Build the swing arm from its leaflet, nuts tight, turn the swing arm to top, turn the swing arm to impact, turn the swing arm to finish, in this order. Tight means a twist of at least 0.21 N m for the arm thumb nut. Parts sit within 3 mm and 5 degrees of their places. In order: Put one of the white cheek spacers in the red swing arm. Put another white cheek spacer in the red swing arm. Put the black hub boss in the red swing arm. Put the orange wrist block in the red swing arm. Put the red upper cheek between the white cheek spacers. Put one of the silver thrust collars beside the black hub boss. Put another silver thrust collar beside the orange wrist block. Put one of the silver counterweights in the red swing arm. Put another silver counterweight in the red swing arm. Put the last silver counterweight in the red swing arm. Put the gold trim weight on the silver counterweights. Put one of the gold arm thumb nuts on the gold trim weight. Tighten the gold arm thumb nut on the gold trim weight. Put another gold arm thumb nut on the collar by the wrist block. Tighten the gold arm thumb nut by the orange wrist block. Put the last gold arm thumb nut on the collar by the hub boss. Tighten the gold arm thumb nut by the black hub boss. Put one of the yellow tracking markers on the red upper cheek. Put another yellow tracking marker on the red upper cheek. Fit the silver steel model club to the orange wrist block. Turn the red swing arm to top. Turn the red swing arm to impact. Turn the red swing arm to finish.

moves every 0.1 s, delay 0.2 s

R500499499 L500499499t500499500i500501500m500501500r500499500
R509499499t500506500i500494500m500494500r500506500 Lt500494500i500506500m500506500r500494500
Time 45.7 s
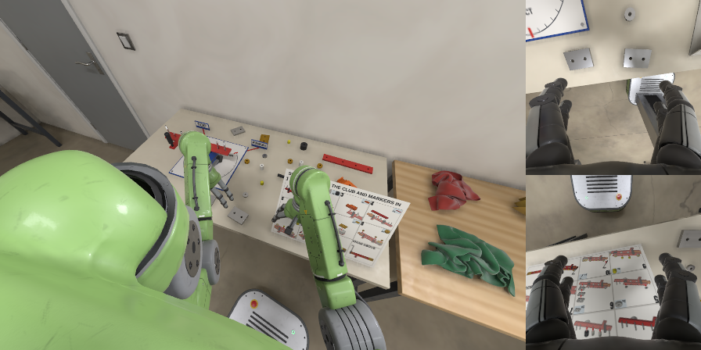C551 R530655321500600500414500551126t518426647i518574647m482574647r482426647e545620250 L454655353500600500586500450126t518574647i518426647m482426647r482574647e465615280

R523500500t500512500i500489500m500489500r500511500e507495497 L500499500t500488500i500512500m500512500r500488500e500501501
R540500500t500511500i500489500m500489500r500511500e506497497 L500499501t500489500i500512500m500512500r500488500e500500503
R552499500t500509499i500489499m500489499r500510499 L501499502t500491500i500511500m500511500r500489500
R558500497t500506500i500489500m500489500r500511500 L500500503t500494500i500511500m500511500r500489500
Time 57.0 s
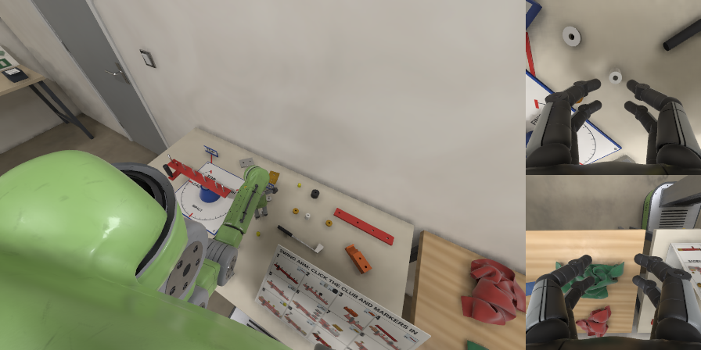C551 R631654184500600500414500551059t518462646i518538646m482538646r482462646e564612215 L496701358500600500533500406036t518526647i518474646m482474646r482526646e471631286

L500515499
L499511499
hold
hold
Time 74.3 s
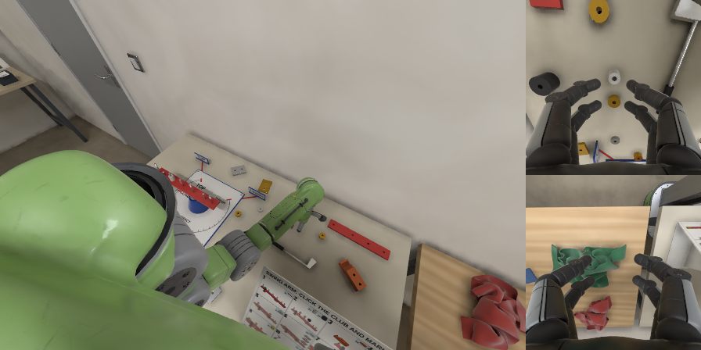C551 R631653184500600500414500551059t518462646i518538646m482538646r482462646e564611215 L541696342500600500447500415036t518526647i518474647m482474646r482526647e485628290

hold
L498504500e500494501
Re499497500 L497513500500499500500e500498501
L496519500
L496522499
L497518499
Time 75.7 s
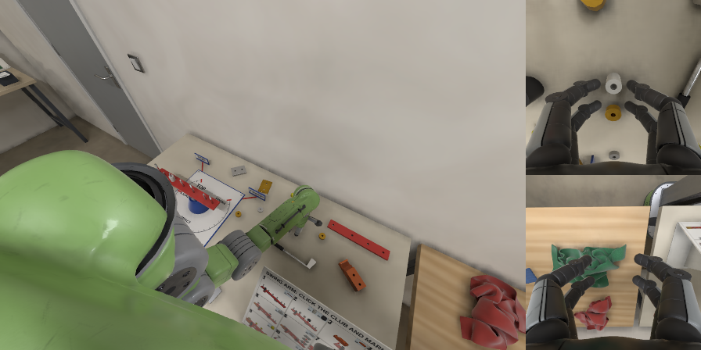C551 R631654184500600500414500551059t518462646i518538646m482538646r482462646e564611215 L540708342500600500448500415035t518525647i518474647m482474646r482526647e486630290

Lt500497499i500504499m500504499r500496499
Lt500493497i500511496m500510496r500490496
Lt500487494i500519491m500516492r500484492
Lt500484493i500522490m500519491r500481491
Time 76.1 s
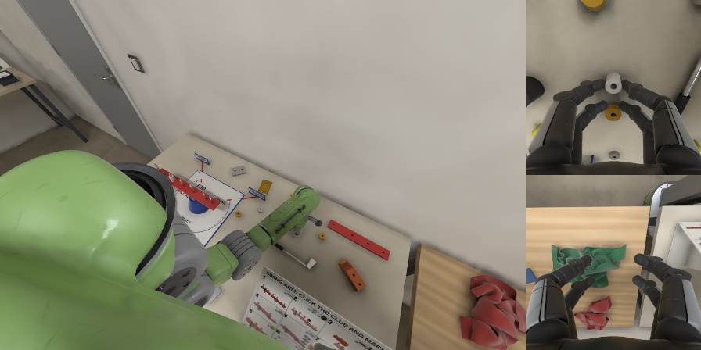C551 R631654184500600500414500551059t518462646i518538646m482538646r482462646e564611215 L540708342500600500448500415018t518517646i518483646m482485645r482514645e486630290

Lm500512494r500487494
Lt500484494i500522491m500510496
hold
hold
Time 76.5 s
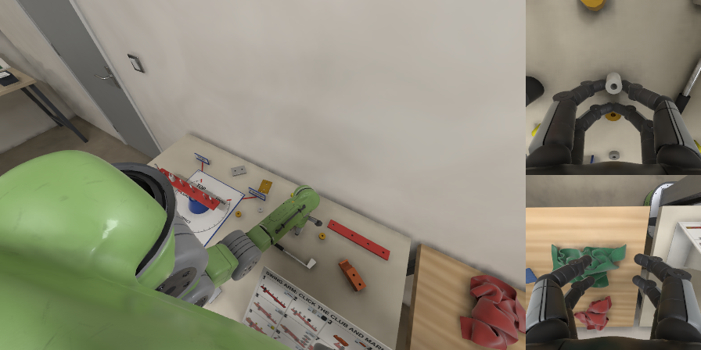C551 R631654184500600500414500551059t518462646i518538646m482538646r482462646e564611215 L540708342500600500448500415015t518515646i518484646m482494642r482506642e486630290

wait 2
L497487501
L492475503
L477471509
L461476516
L451480521
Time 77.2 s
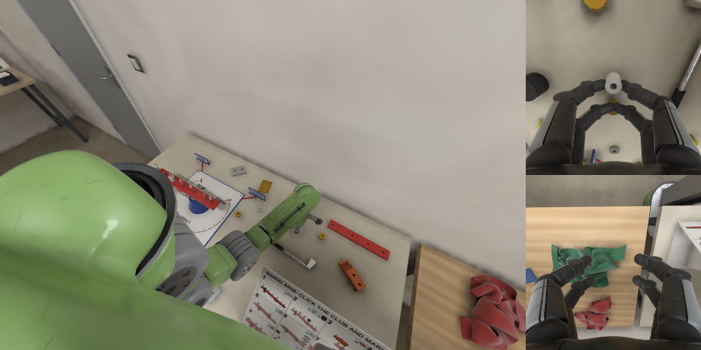C551 R631654184500600500414500551059t518462646i518538646m482538646r482462646e564611215 L539703343500600500448500415015t518515646i518484646m482494642r482506642e484629289

L449482522
L448483521
L448483521
L448483520
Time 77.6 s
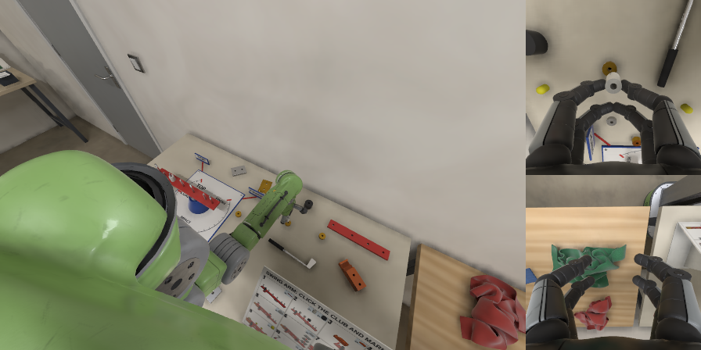C551 R631654184500600500414500551059t518462646i518538646m482538646r482462646e564611215 L520693352501600500448501415015t518515646i518484646m482494642r482506642e476628287

L448483520
L448483520
L448483520
L448483519
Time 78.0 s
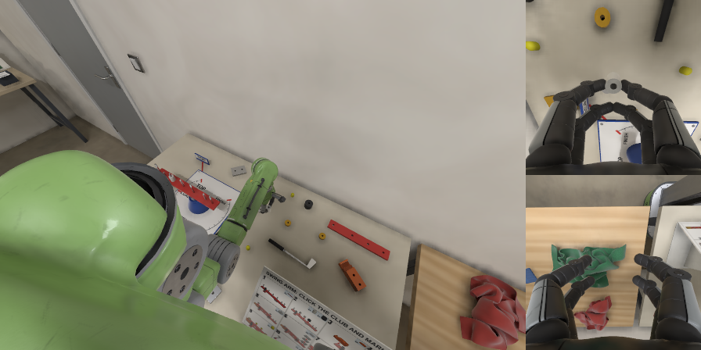C551 R631654184500600500414500551059t518462646i518538646m482538646r482462646e564611215 L499687360501600500448500415015t518515646i518484646m482494642r482506642e471626288

L448483518
L448483518
L447483518
L447483517
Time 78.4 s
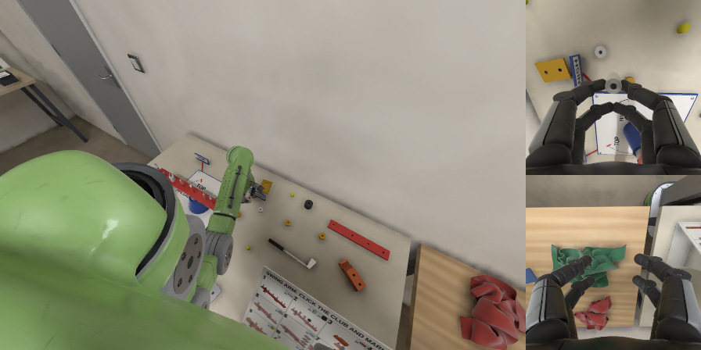C551 R631654184500600500414500551059t518462646i518538646m482538646r482462646e564611215 L478680367501600500448500415015t518515646i518484646m482494642r482506642e468624292

L447483516
L447483515
L447483515
L447484514
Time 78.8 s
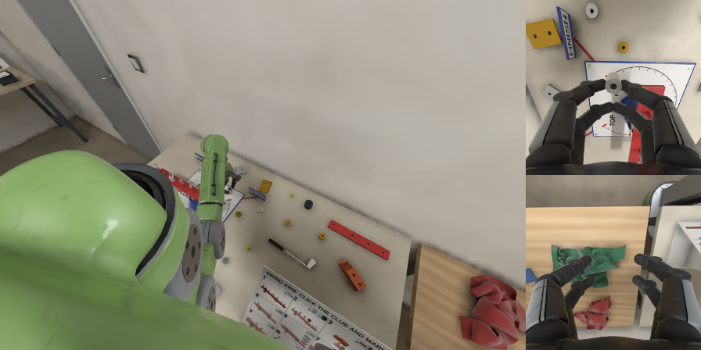C551 R631654184500600500414500551059t518462646i518538646m482538646r482462646e564611215 L456673374501600500448500415015t518515646i518484646m482494642r482506642e462620300

L447484514
L447484513
L446485512
L445487511
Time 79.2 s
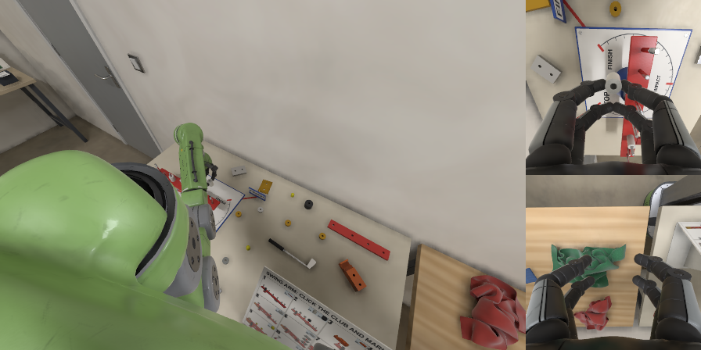C551 R631654184500600500414500551059t518462646i518538646m482538646r482462646e564611215 L437667380501600500448500415015t518515646i518484646m482494642r482506642e456617306

L446489510
L450492508
L457495506
L470501503
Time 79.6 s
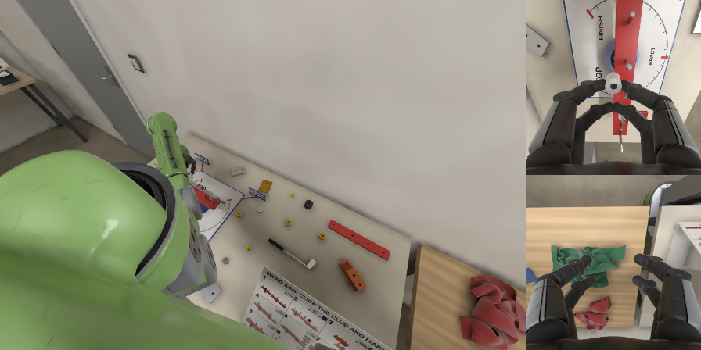C551 R631654184500600500414500551059t518462646i518538646m482538646r482462646e564611215 L415662384501600499448500415015t518515646i518484646m482494642r482506642e446611315

L482506501
L493506499
L499502499
hold
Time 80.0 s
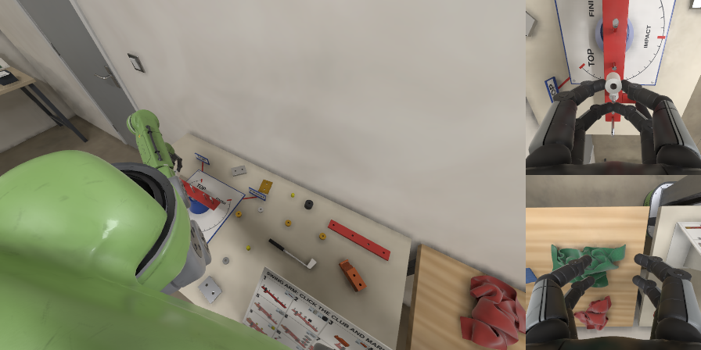C551 R631653184500600500414500551059t518462646i518538646m482538646r482462646e565611215 L402662386501600499448500415015t518515646i518484646m482494642r482506642e439608320

hold
hold
hold
hold
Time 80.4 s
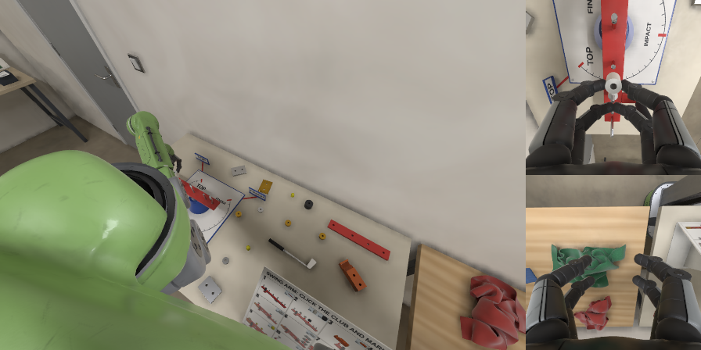C551 R631653184500600500414500551059t518462646i518538646m482538646r482462646e564611215 L401663386500600500448500415015t518515646i518484646m482494642r482506642e439608320

L501499498
hold
hold
hold
hold
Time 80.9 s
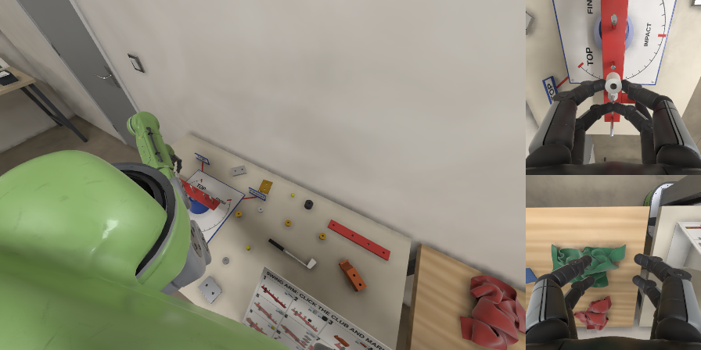C551 R631653184500600500414500551059t518462646i518538646m482538646r482462646e564611215 L401663386500600500448500415015t518515646i518484646m482494642r482506642e439609319

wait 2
L501499499
L503499497
L505499496
L506499496
L506500496499500500500
L505501496
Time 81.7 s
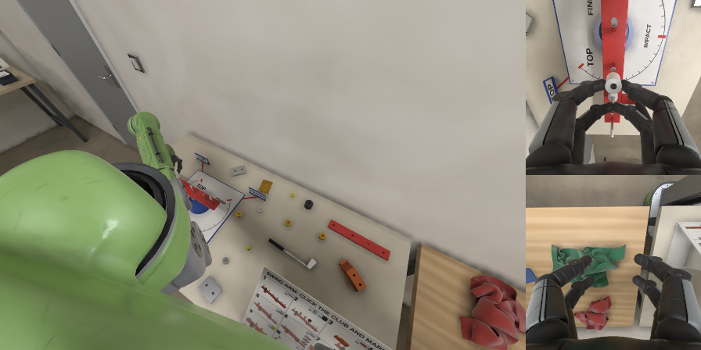C551 R631653184500600500414500551059t518462646i518538646m482538646r482462646e564611215 L402663385500600500448500415015t518515646i518484646m482494642r482506642e440609318

L503502497
L502503498
L501504498
L500505498
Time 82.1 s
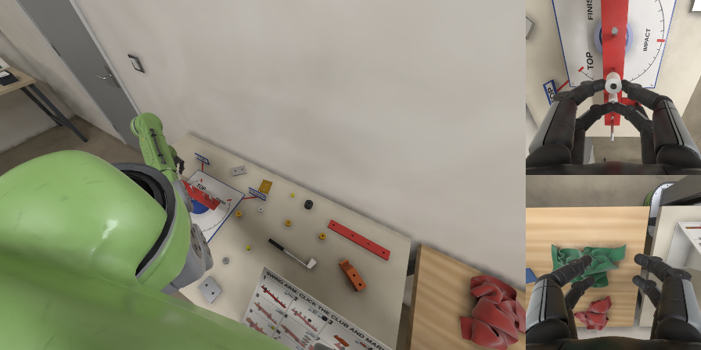C551 R631654184500600500414500551059t518462646i518538646m482538646r482462646e564611215 L404664385500600499448499415015t518515646i518484646m482494642r482506642e441610318

L500505499
L500505499
L500505499
L500505499
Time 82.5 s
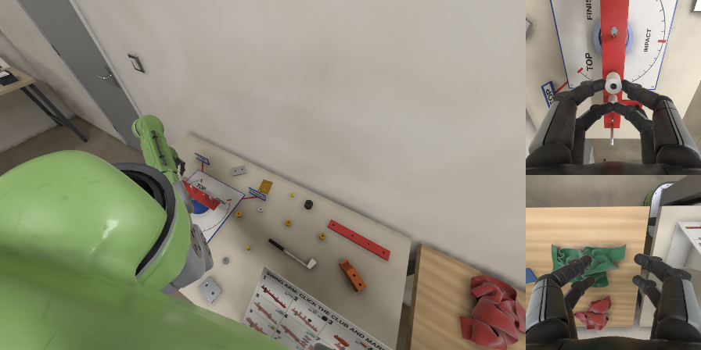C551 R631653184500600500414500551059t518462646i518538646m482538646r482462646e564611215 L404666384500600499448499415015t518515646i518484646m482494642r482506642e441611318

L500504499
L500504499
L500505498
L500505498
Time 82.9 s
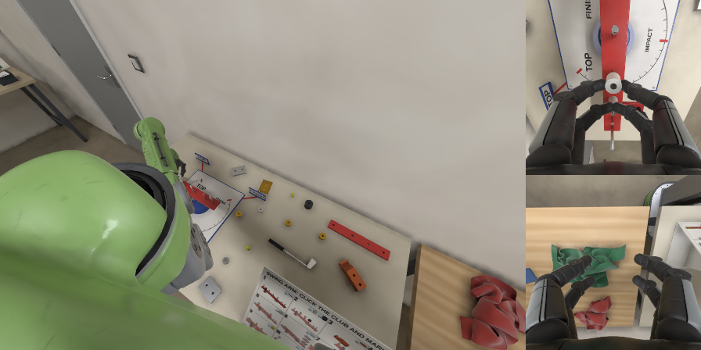C551 R631653184500600500414500551059t518462646i518538646m482538646r482462646e564611215 L404669385500600499448499415015t518515646i518484646m482494642r482506642e441612318

L500505499
L500504499
L500505499
L500505499
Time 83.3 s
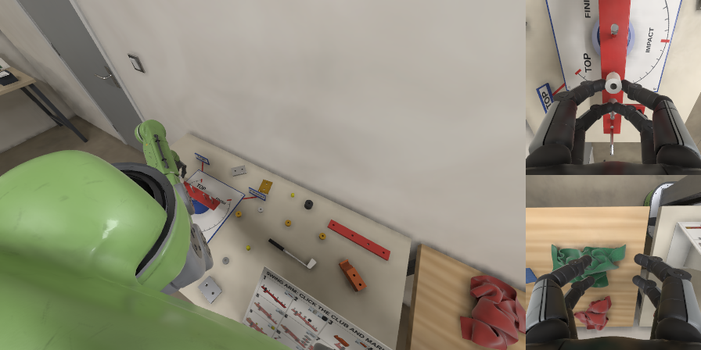C551 R631653184500600500414500551059t518462646i518538646m482538646r482462646e564611215 L404671385500600499448499415015t518515646i518484646m482494642r482506642e441613317

L500505499
L500505499
L500505499
L500504499
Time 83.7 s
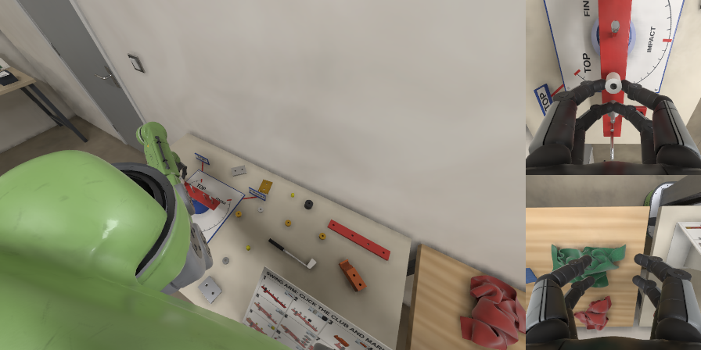C551 R631653184500600500414500551059t518462646i518538646m482538646r482462646e564611215 L404673384500600499448499415015t518515646i518484646m482494642r482506642e441613317

L501505499
L500505499
L500504499
L500504499
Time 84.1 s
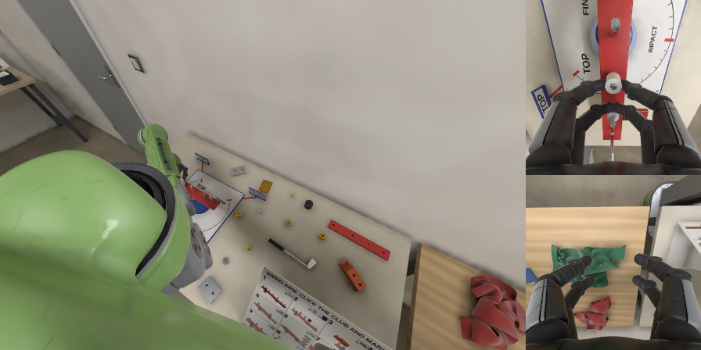C551 R631653184500600500414500551059t518462646i518538646m482538646r482462646e564611215 L404676385500600499448499415015t518515646i518484646m482494642r482506642e441614317

L500505499
L500505499
L500505498
L500504499
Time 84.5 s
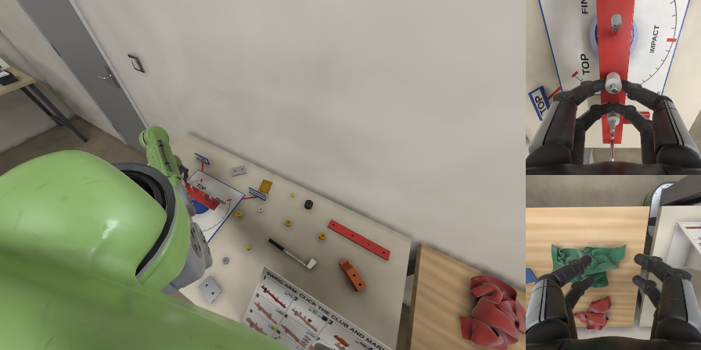C551 R631653184500600500414500551059t518462646i518538646m482538646r482462646e564611215 L404678385500600499448499415015t518515646i518484646m482494642r482506642e441615317

L500503499
hold
hold
Lt500488495i500517494m500508497r500492497
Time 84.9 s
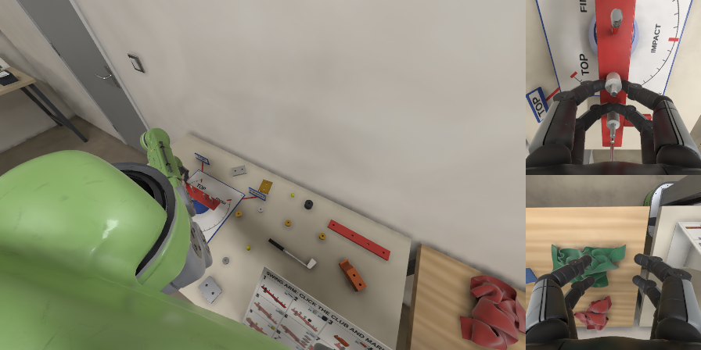C551 R631654184500600500414500551059t518462646i518538646m482538646r482462646e564611215 L404680385500600499448499415015t518515646i518484646m482494642r482506642e441615318

Lt500496498i500506498m500503499r500497499
L500500499t500501500i500499500m500499500r500501500
L500499499t500501500i500499500m500499500
Lt500502500i500499500m500498500r500502500
L501496499t500502500i500498500m500498500r500502500
L501483499t500506500i500495500m500492501r500507501
L504469499t500511500i500489500m500484503r500516503
L521465497t500510500m500482503r500518503
